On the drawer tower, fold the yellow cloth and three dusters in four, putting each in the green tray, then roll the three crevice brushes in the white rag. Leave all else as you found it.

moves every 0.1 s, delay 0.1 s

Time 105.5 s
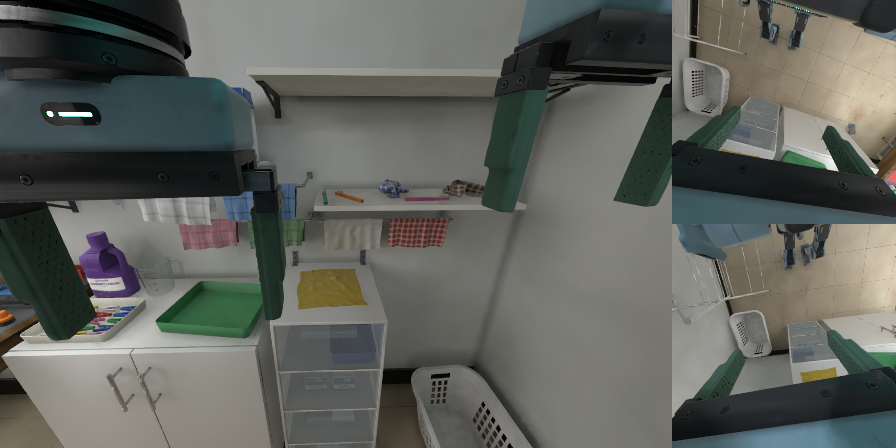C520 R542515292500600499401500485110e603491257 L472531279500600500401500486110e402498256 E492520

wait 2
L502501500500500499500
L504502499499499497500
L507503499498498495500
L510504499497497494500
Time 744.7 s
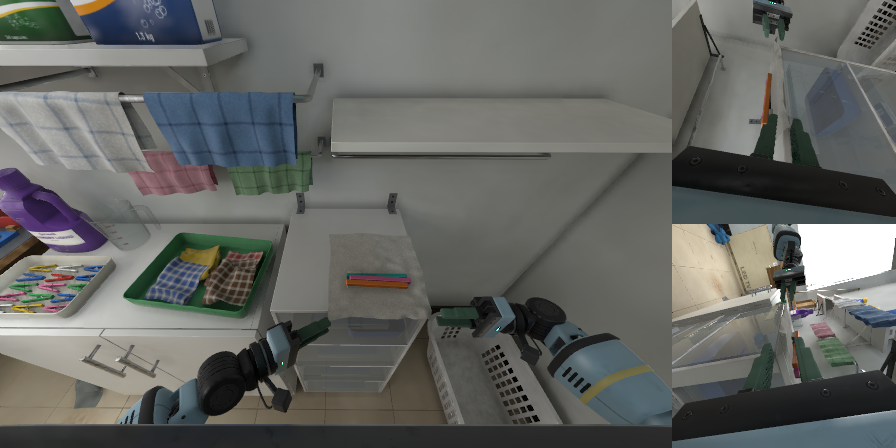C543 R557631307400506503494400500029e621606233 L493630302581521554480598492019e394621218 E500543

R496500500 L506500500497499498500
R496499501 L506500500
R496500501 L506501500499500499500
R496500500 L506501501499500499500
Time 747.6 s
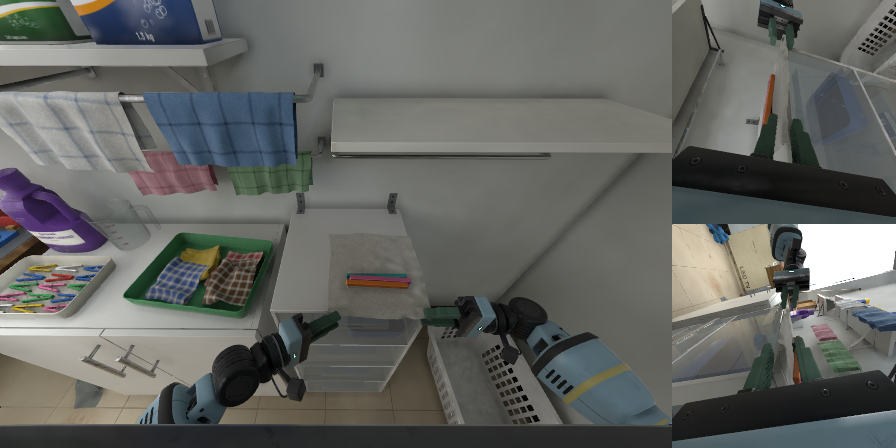C543 R547631307400505503495400500029e618609233 L498629305581521555484598486019e402625219 E500543

hold
hold
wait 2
L500502500
L500503499
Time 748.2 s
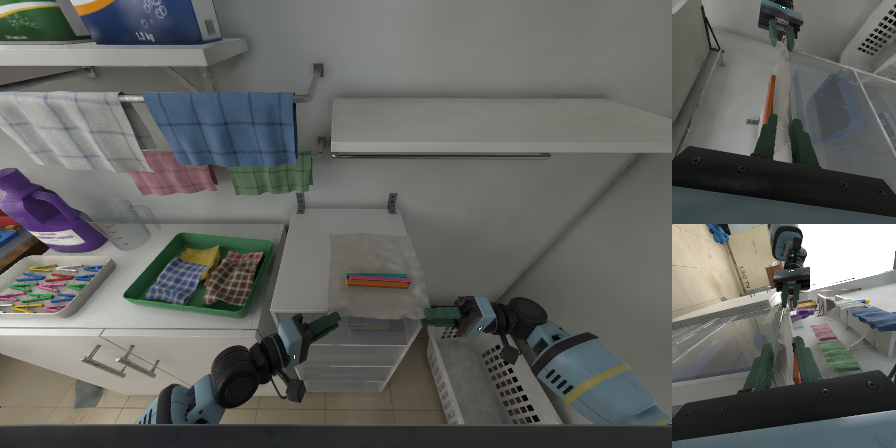C543 R547631307400505503495400500029e618609233 L498628304581521555484598486019e402626218 E500543

L500504499501501500500
L500504500
L499504503
L500503503
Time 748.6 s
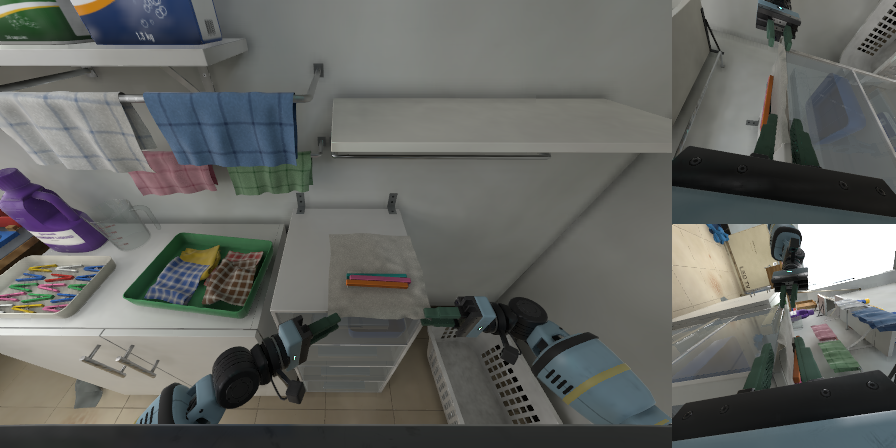C543 R547631307400506503495400500029e618609233 L498630304582521554484598487019e401625219 E500543

L500501504
L500500505
L499500505
L499500504
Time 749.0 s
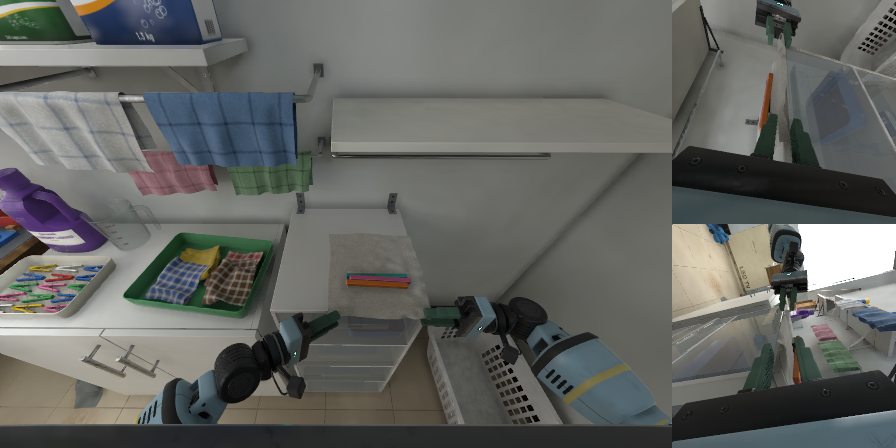C543 R547631307400505503495400500029e618609233 L498631306582521554484598487019e401625221 E500543

L500500504
L500501503
hold
hold
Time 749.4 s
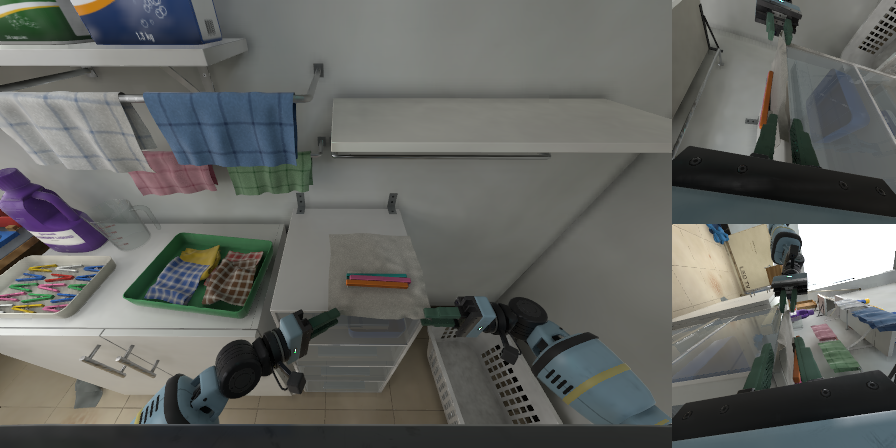C543 R547631307400505503495400500029e618609233 L498631308582521554484598487019e400625222 E500543

L500499500
hold
L500500499
L500500497
L500499494
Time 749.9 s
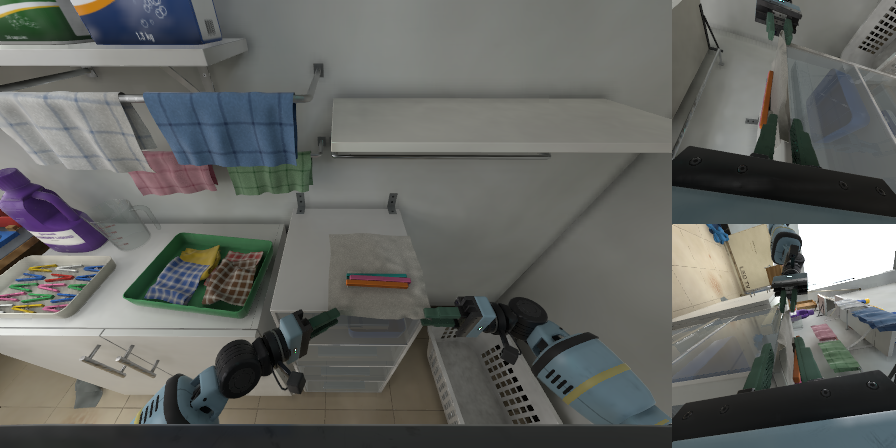C543 R547631307400505503495400500029e618609233 L498631307582521554484598487019e400625222 E500543

L501499492
L502500491499499500500
L504500491
L506500491
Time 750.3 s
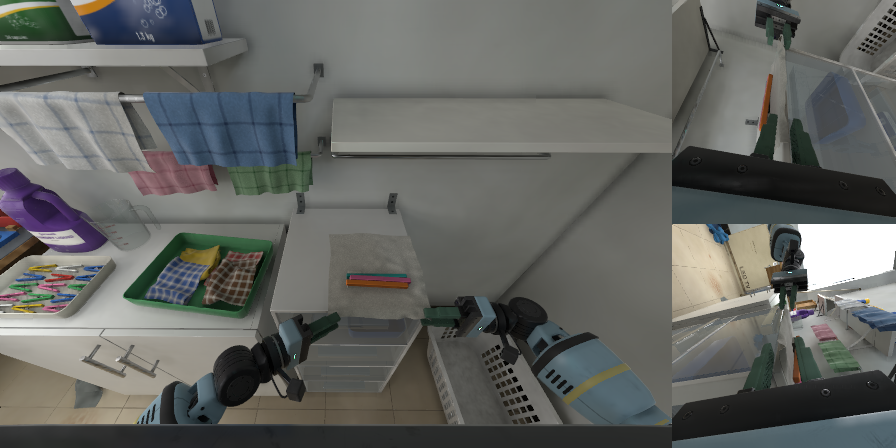C543 R547631307400505503495400500029e618609233 L498630305581521554484598487019e401625219 E500543

L508500494
L509500496
L509500498
L508501499
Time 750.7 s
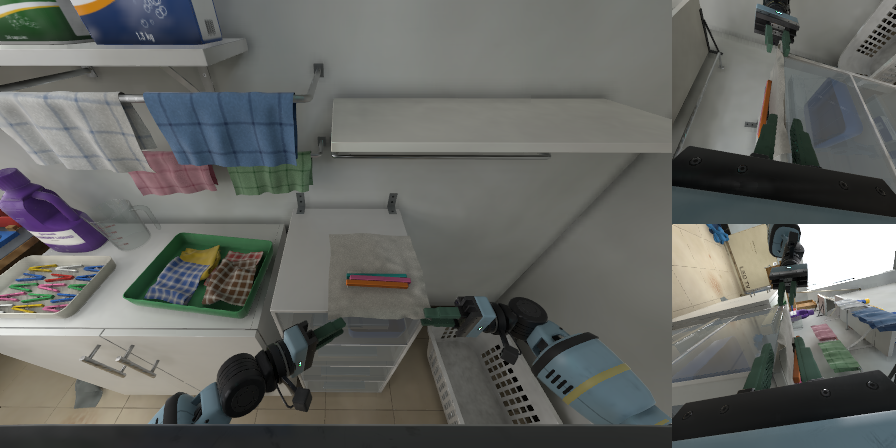C543 R547631307400505503495400500029e618609233 L501630302581521555484598487019e405627215 E500543

L507501500
L505500500
hold
hold
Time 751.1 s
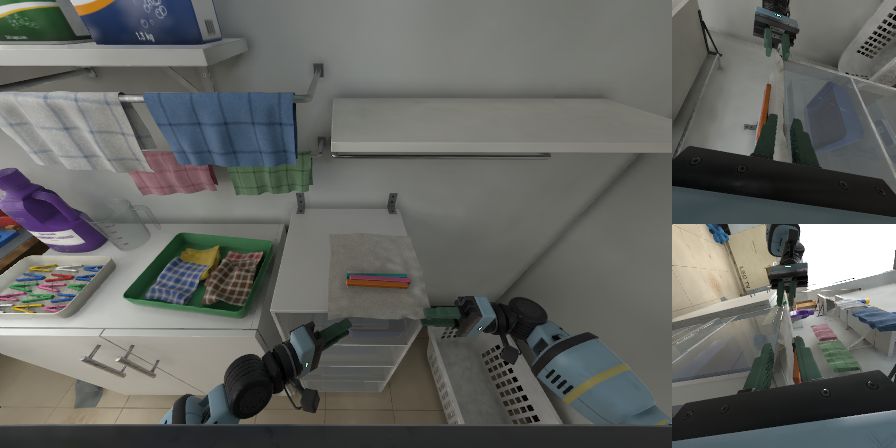C543 R547631307400505503495400500029e618609233 L504631302581521555484598486019e408628215 E500543

hold
L501500500
L503500500
L505500501501501499500
L505500501
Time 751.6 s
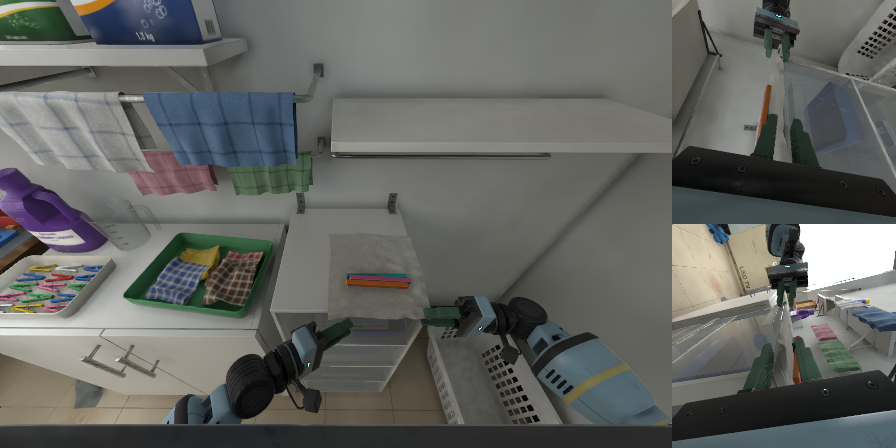C543 R547631307400505503495400500029e618609233 L505630302581521555484598487019e409628215 E500543

L505501502
L505501503
L504501504
L502500505
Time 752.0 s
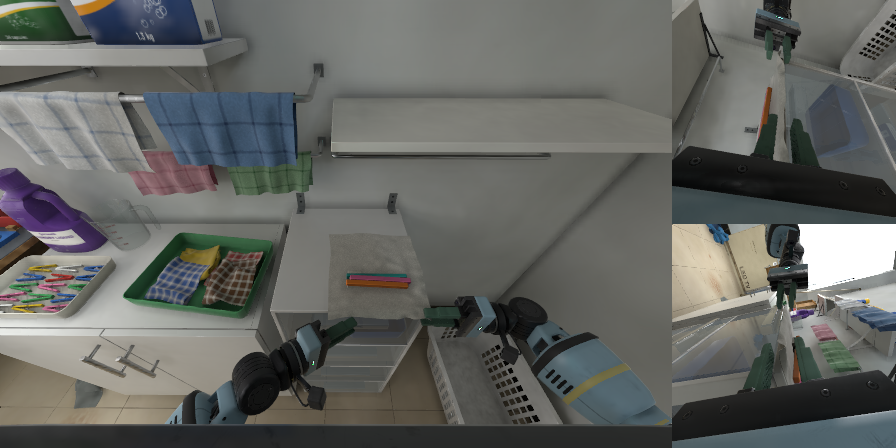C543 R547631307400505503495400500029e618609233 L507631303582520554485598487019e410629217 E500543

L501500505
L501500506
L500500505
L498500505
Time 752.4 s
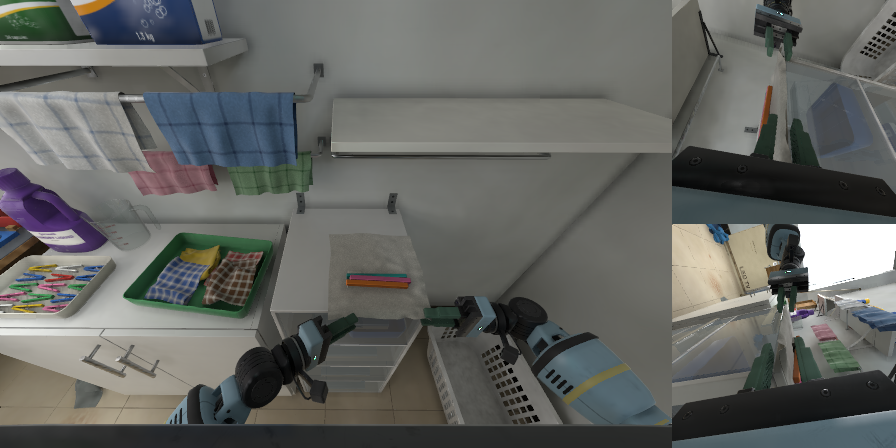C543 R547631307400505503495400500029e618609233 L508631305582520554485598488019e411629219 E500543

L496500504
L495500503
L495500501
L494500501e491497504
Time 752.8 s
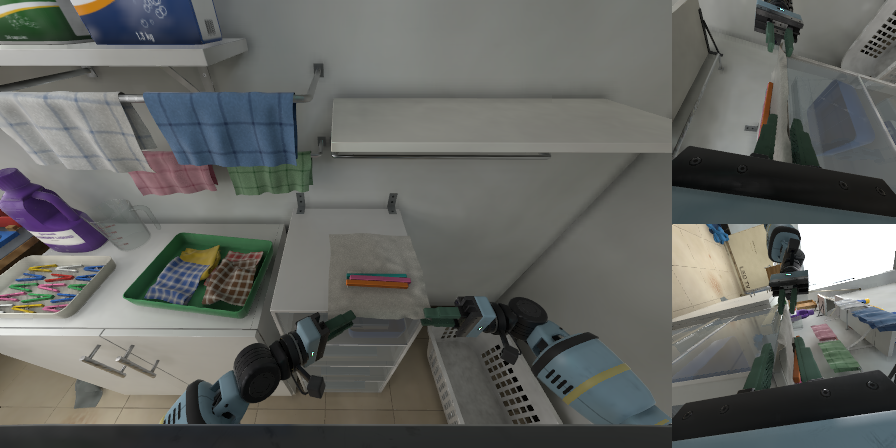C543 R547631307400505503495400500029e618609233 L506631306582520554484598487019e410628221 E500543

L494500501
L494500501
L495500501
L494500502
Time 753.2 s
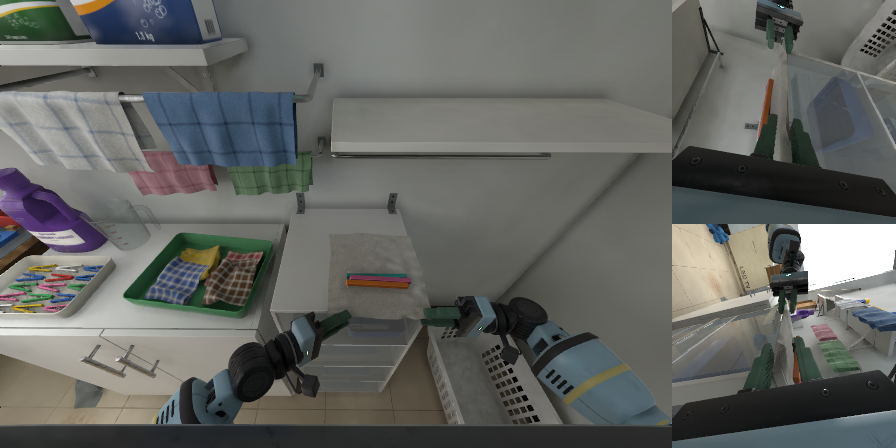C543 R547631307400505503495400500029e618609233 L504631307582520554484598487019e407627222 E500543

L494500502
L494500501
L494500501
L494500501
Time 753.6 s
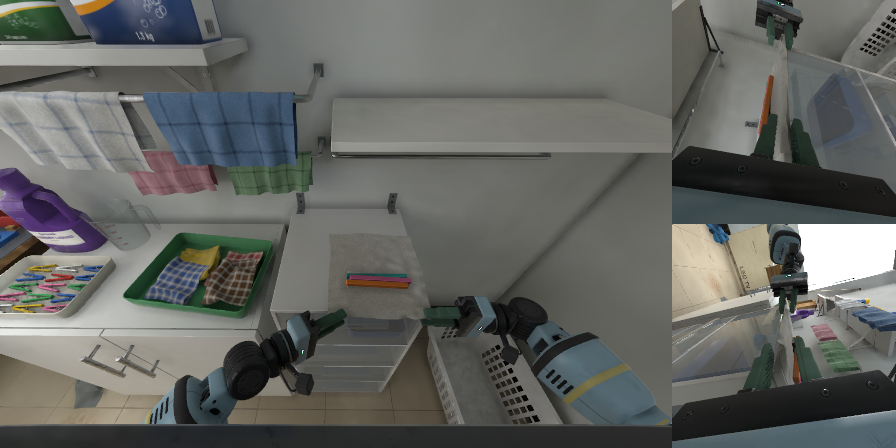C543 R547631307400505503495400500029e618609233 L501631307582520554484598487019e404626222 E500543

L495499501
L495499501
L494500501
L494500500
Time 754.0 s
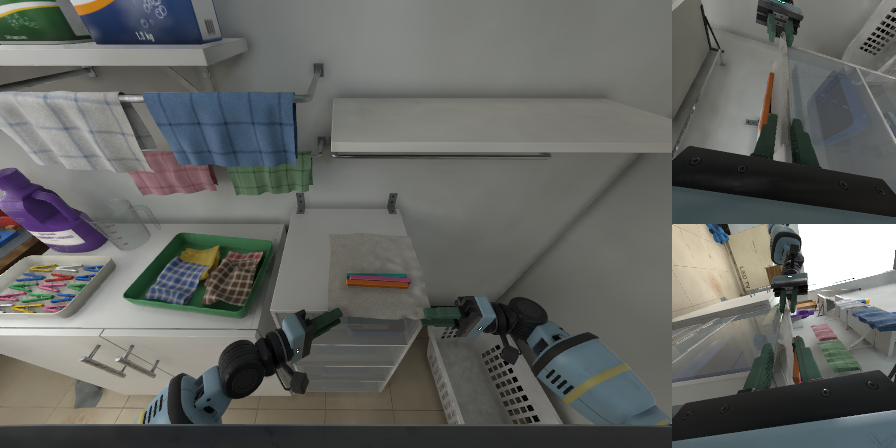C543 R547631307400505503495400500029e618609233 L499631308582520554484598487019e401625223 E500543

L496500500
L498500500
hold
hold
R500500500501500500483 L500500500500500500491
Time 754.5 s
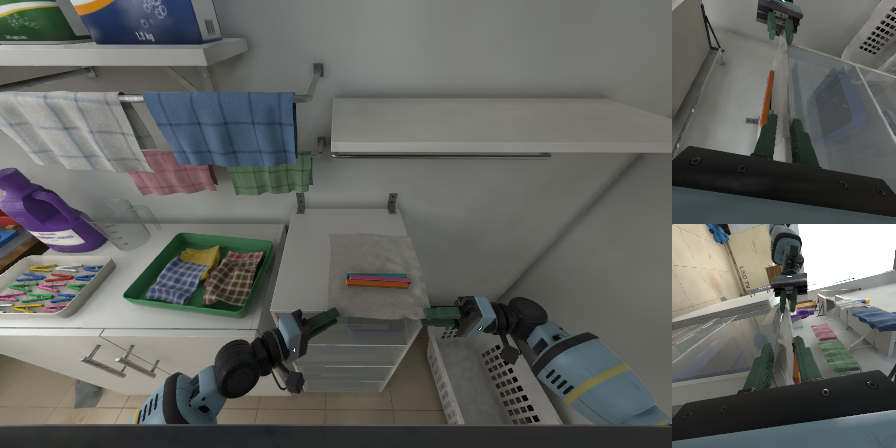C543 R547631307400505503495400500029e618609233 L498631308582520554484598487019e399624223 E500543

hold
R500500500500500500500
hold
hold
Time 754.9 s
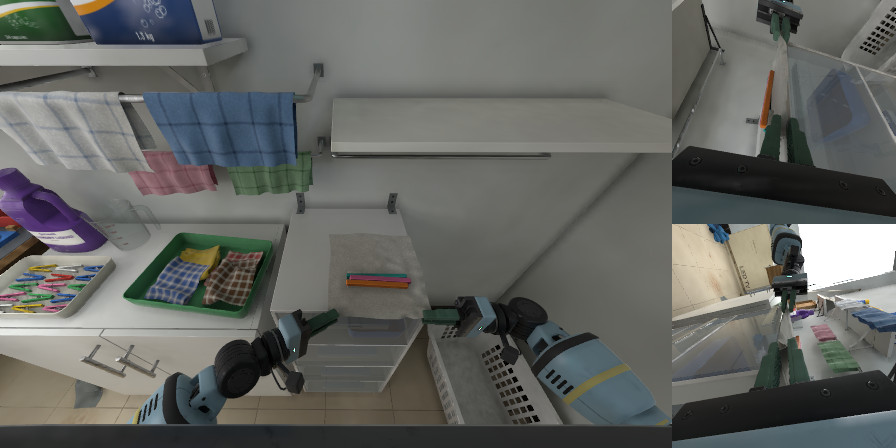C543 R547631307400505503495400500012e618609233 L498631308582520554484598487010e399624223 E500543

R500500500500500500494 L500500500500500500490
R500500500500500500494
R500500500500500500495
hold
